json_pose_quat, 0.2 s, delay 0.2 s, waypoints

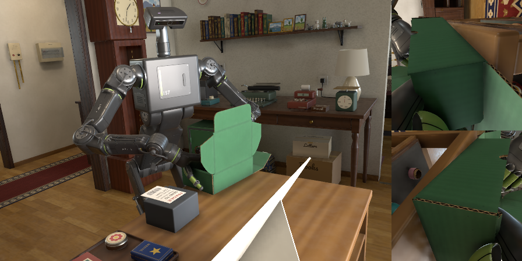R 512 -139 24, 74 11 -66, -21 97 -8, 22, tips 10 11 124, 20 48 121, 6 48 118, -12 46 115, -25 51 105. L 468 63 24, 78 6 -62, -9 100 -2, 0, tips 15 -38 123, 21 -50 125, 4 -50 124, -13 -48 122, -28 -48 109. Base. Camera 1386 -717 490, -82 52 -25, 55 83 -7
{"right": {"position": [0.512, -0.139, 0.024], "rotation": [0.411, -0.112, 0.905, 0.009], "gripper": 0.022, "thumb": [0.010, 0.011, 0.124], "index": [0.020, 0.048, 0.121], "middle": [0.006, 0.048, 0.118], "ring": [-0.012, 0.046, 0.115], "little": [-0.025, 0.051, 0.105]}, "left": {"position": [0.468, 0.063, 0.024], "rotation": [0.436, -0.046, 0.899, 0.012], "gripper": 0.000, "thumb": [0.015, -0.038, 0.123], "index": [0.021, -0.050, 0.125], "middle": [0.004, -0.050, 0.124], "ring": [-0.013, -0.048, 0.122], "little": [-0.028, -0.048, 0.109]}, "base": [0.000, 0.000, 0.000]}

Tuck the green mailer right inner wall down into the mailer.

{"right": {"position": [0.513, -0.142, 0.016], "rotation": [0.419, -0.110, 0.901, 0.011], "gripper": 0.021, "index": [0.019, 0.046, 0.120], "middle": [0.005, 0.047, 0.121], "ring": [-0.013, 0.046, 0.114]}, "left": {"position": [0.468, 0.066, 0.014], "rotation": [0.439, -0.044, 0.897, 0.013], "thumb": [0.018, -0.065, 0.111], "index": [0.018, -0.026, 0.111], "middle": [0.005, -0.046, 0.122], "ring": [-0.012, -0.047, 0.121], "little": [-0.027, -0.047, 0.109]}, "base": [0.000, 0.000, 0.001]}
